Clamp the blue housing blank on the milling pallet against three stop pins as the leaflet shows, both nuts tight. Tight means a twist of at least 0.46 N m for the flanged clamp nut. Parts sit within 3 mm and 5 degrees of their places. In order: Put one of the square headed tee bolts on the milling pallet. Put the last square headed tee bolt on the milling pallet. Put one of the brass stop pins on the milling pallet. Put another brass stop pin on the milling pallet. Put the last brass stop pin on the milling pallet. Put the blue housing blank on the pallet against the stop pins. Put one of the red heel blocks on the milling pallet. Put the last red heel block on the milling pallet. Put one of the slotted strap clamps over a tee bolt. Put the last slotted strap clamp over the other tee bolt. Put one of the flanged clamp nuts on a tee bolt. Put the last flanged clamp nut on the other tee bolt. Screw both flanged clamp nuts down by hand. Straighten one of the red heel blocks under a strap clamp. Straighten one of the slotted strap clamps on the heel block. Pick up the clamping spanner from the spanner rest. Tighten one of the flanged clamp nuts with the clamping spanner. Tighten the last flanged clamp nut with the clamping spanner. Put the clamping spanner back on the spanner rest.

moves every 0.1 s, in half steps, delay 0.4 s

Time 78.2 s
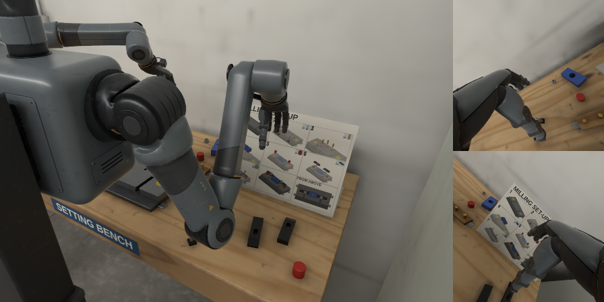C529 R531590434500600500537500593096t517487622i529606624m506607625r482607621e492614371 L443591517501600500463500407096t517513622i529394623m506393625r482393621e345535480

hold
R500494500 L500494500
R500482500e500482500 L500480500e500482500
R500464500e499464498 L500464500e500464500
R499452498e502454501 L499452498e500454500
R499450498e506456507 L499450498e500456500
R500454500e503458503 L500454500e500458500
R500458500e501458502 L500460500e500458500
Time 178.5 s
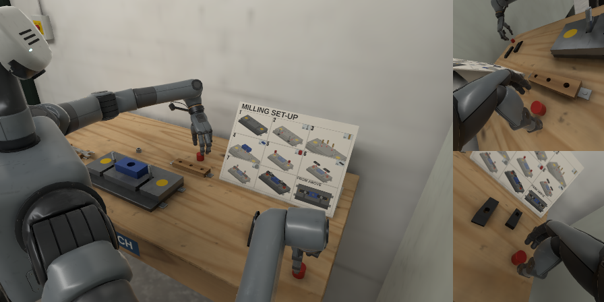C529 R548642373500600500550500587047t517515624i526578625m506578624r487540567e493610275 L475642512500600499450500587071t517497624i528410625m506410625r487459567e397588482

R499534502499500498500
R501542502
R500538500
R500524500
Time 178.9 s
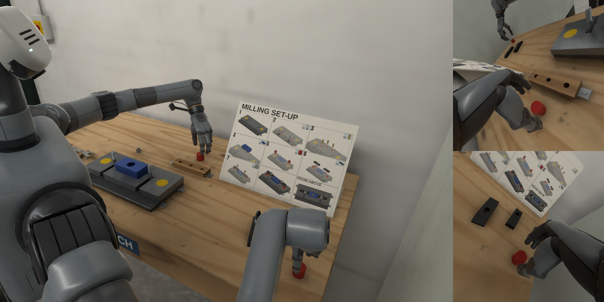C529 R548644373500600500550500587047t517515624i526578625m506578624r487540567e492611275 L475642512500600499450500587071t517497624i528410625m506410625r487459567e397588482

hold
hold
hold
hold
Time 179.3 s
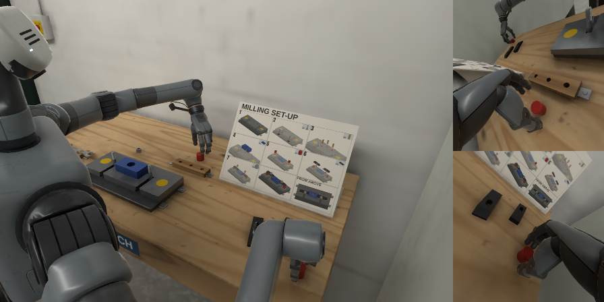C529 R548651373501600500550500587047t517515624i526578625m506578624r487540567e491613275 L475642512500600499450500587071t517497624i528410625m506410625r487459567e397588482

hold
R498498499
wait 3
Rt500506500i500495500m500495500
hold
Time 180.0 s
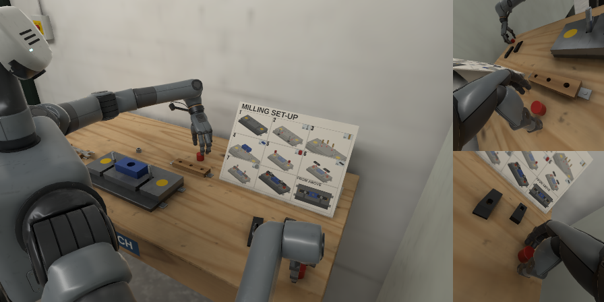C529 R548651373501600500550500587047t517515624i526578625m506578624r487540567e491613275 L475642512500600499450500587071t517497624i528410625m506410625r487459567e397588482

Ri500495500
Rt500504500i500495500m500495500
Rt500504500i500495500
Rt500504500i500495500m500495500
Rt500505500i500495500m500495500
Rt500505500i500499500m500495500
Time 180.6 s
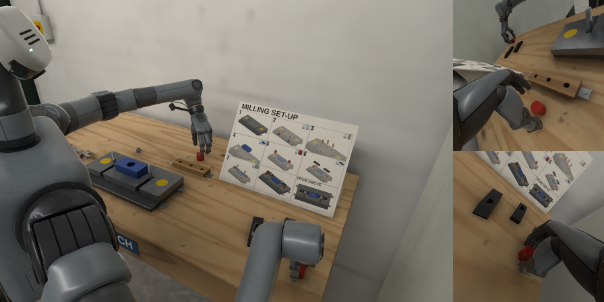C529 R548651373501600500550500587036t517520624i526573625m506573624r487540567e491613275 L475642512500600499450500587071t517497624i528410625m506410625r487459567e397588482

Rt500501500i500499500m500499500
Rt500505498i500497499m500499499r500500499
Rt500510497i500494498m500496498r500500497
Rt501514496i499493498m500494497
